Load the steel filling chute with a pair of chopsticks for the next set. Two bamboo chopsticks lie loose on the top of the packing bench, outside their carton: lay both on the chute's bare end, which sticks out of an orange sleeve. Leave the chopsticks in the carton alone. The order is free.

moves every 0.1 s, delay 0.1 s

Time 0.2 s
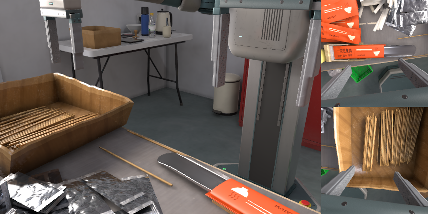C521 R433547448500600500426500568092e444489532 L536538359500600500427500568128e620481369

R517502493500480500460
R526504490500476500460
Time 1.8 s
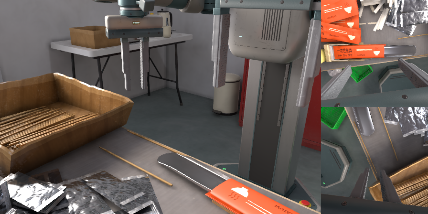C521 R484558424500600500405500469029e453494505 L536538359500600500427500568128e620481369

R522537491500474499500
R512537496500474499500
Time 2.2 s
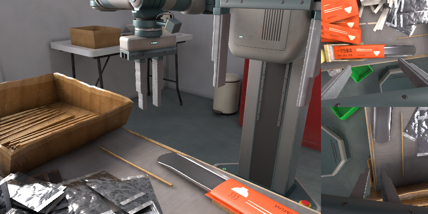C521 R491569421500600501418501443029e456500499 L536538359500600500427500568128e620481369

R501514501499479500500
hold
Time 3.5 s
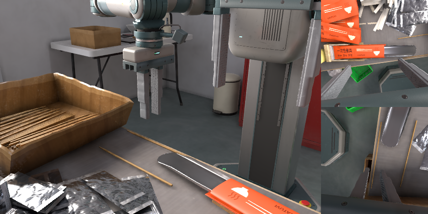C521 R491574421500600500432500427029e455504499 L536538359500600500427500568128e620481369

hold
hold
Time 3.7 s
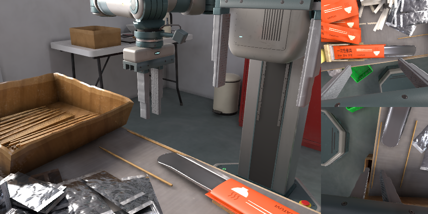C521 R491574422500600500432500427029e455504499 L536538359500600500427500568128e620481369

R500507500
R500519500
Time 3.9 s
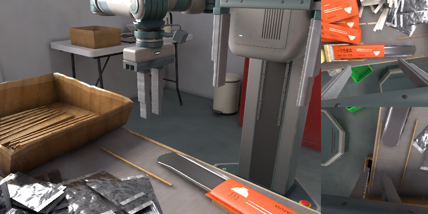C521 R491574422500600500432500427029e455503499 L536538359500600500427500568128e620481369

R500533500
R501542500
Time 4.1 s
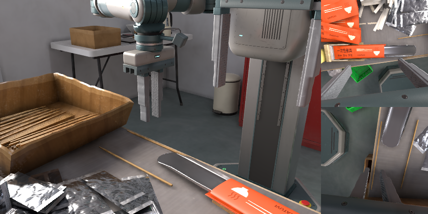C521 R491577421500600500432500427029e455505499 L536538359500600500427500568128e620481369

R500542500
R501535501
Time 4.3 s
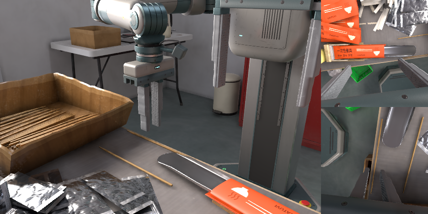C521 R491584421500600500432501427029e456508498 L536538359500600500427500568128e620481369

R500524501
R500514501
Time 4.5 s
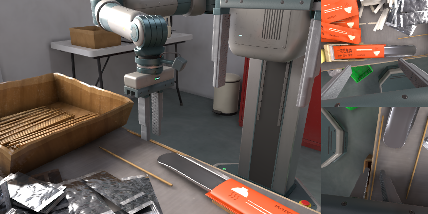C521 R491590421500600500432501427029e456513498 L536538359500600500427500568128e620481369

hold
hold
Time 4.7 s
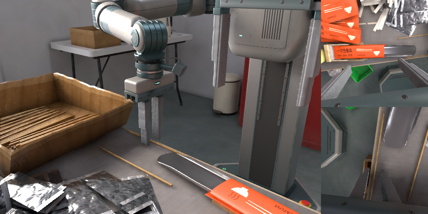C521 R491592421500600500432500427029e456514498 L536538359500600500427500568128e620481369

hold
R500500501500500500471
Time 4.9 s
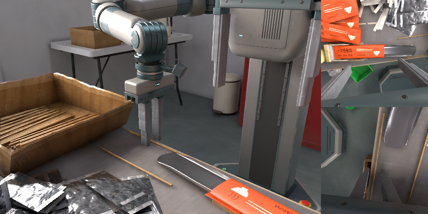C521 R491592421500600500432500427029e456515498 L536538359500600500427500568128e620481369

hold
hold
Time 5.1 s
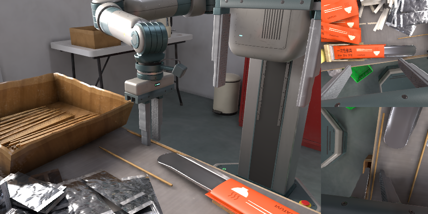C521 R491592421500600500432500427011e456515498 L536538359500600500427500568128e620481369

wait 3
R501492501
R501485500e500491498
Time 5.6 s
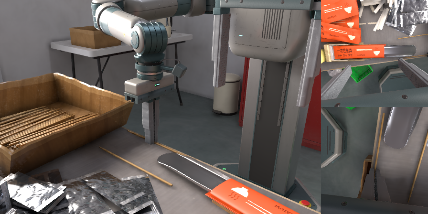C521 R491592421500600500432500427003e456515498 L536538359500600500427500568128e620481369

R506474493499501500500e503484492
R512470483499503500500
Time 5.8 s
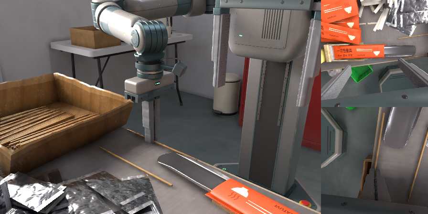C521 R492591421500600500432500427003e456514498 L536538359500600500427500568128e620481369

R521477469499504500500
R528490458500505499500
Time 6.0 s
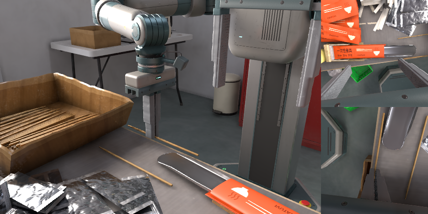C521 R493586419500600499431500427003e457511497 L536538359500600500427500568128e620481369

R529500454500506499500
R528505457499506500500
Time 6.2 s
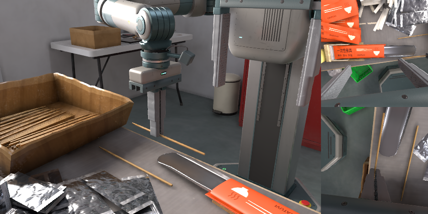C521 R496584413501600500429500429003e461510491 L536538359500600500427500568128e620482369

R521504467498506500500
R515503478498505500500
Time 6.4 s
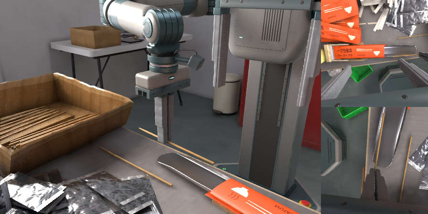C521 R501585405501600500427501432003e466511484 L536538358500600500427500568128e620482369

R508501488498504500500
hold
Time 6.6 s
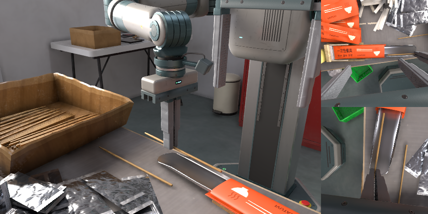C521 R504585401501600499425500434003e470512480 L536538358500600500427500568128e620481369

hold
hold
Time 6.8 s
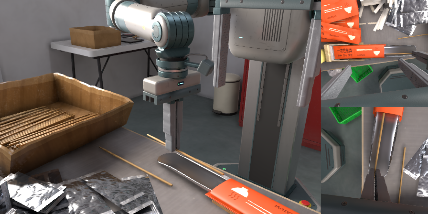C521 R505586399501600498424500435003e471512479 L536538359500600500427500568128e620481369

hold
R500504501
R500509501e502504499
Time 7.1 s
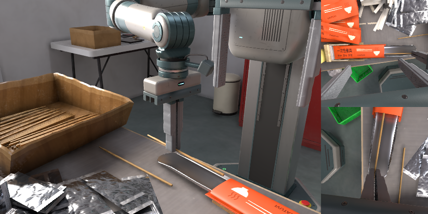C521 R505586399501600498424500436003e471512479 L536538359500600500427500568128e620481369

R500512501
R500512501
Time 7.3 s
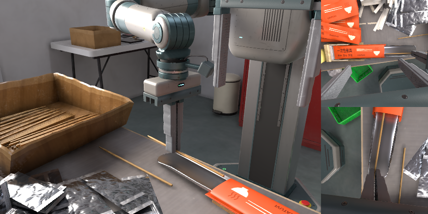C521 R505587399501600498424500435003e471513479 L536538359500600500427500568128e620481369

R500509501
R500506501500500499510
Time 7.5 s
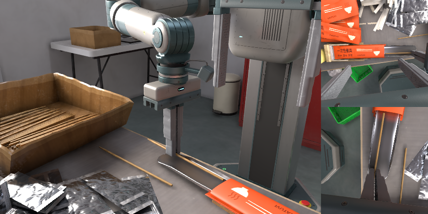C521 R505589399501600498424500435003e471513479 L536538359500600500427500568128e620481369

R500502501500500499506
hold
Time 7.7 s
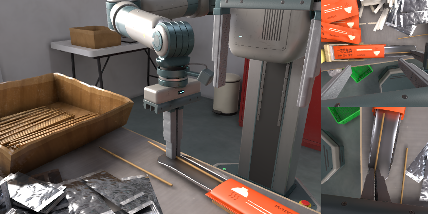C521 R505590399501600498424500435009e471514479 L536538359500600500427500568128e620481369

hold
R500499502
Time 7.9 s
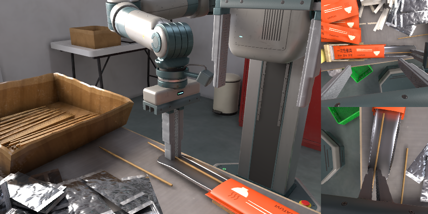C521 R505591399502600498424500435009e471514479 L536538359500600500427500568128e620481369

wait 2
R500492501
R498484501500500500521
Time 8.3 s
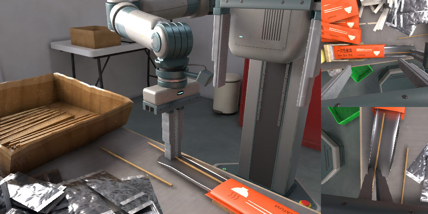C521 R505591399502600498424500435009e471514479 L536538359500600500427500568128e620481369

R487474500500499501500
R473470499500497501500
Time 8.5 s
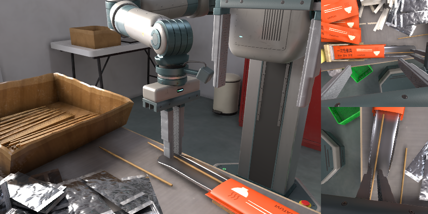C521 R505588399502600498424501435028e471514479 L536538358500600500427500568128e620481369

R455475498500496501500
R444485497501495501500
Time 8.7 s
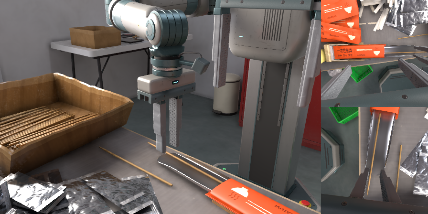C521 R500583399501600498425500434030e470511479 L536538359500600500427500568128e620481369

R440494497501495501500
R445497497501494501500e498497502
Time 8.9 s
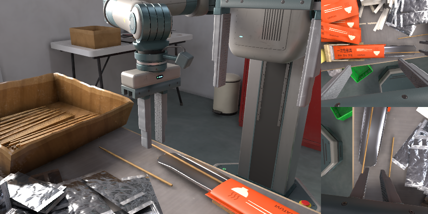C521 R491581398501600499427500432030e469509481 L536538359500600500427500568128e620481369

R457499498500494501500
R469498499500494501500
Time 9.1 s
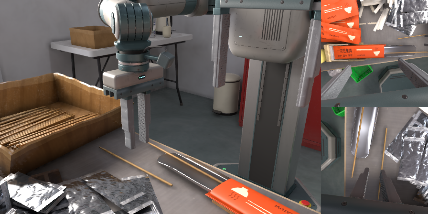C521 R482581397501600500429501430030e468509482 L536538358500600500427500568128e620481369

R482499500
hold
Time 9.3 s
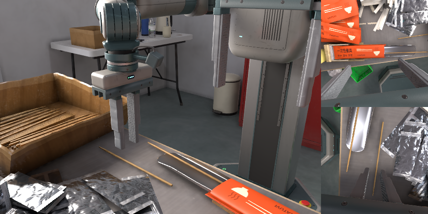C521 R478581397501600500431501428030e468509482 L536538359500600500427500568128e620481369

hold
hold
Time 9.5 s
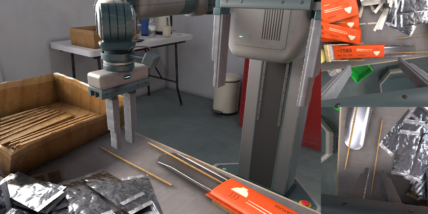C521 R476581397501600500432500427030e468508482 L536538359500600500427500568128e620481369

hold
R500511501
R500522501
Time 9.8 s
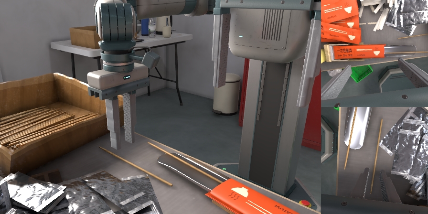C521 R476581397500600500432500427030e468508482 L536538359500600500427500568128e620481369

R500530502
R500529502
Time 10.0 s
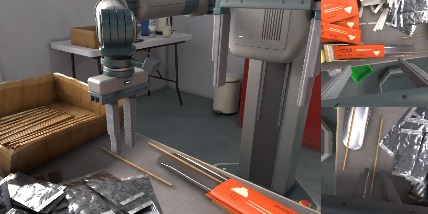C521 R476585397500600500432500427030e468510482 L536538359500600500427500568128e620481369

R501521502
R501513501
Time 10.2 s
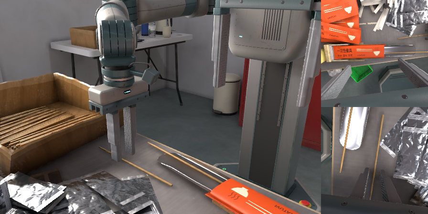C521 R476590397500600500432500427030e468513482 L536538358500600500427500568128e620481369

hold
hold
